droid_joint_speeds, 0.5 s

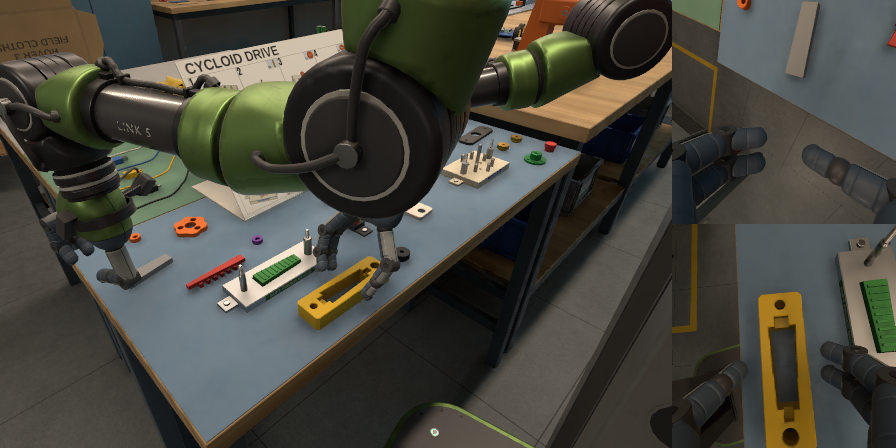R joints -38 -9 89 46 -92 36, 276 80 41, 9 44 -89, 98 -21 0, 65, tips 0 -42 145, 12 41 147, -12 41 146. L joints 9 6 86 -3 -104 -4, 534 302 87, 46 8 -88, -88 -7 -46, 27, tips 0 23 129, 12 -22 131, -12 -22 131. Torso joints 793. Base. Camera 27 474 449, 47 -68 -56, -83 -56 0

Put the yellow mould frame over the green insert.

[0.00, 0.02, -0.09, 0.00, 0.05, -0.05, 0.48, 0.000, 0.000, 0.000, 0.000, 0.000, 0.000, 0.000, 0.000, 0.000, 0.00, 0.00, 0.00, 0.00, 0.00, 0.00, 0.78, 0.000, 0.000, 0.000, 0.000, 0.000, 0.000, 0.000, 0.000, 0.000, 0.000, 0.000, 0.000, 0.000]
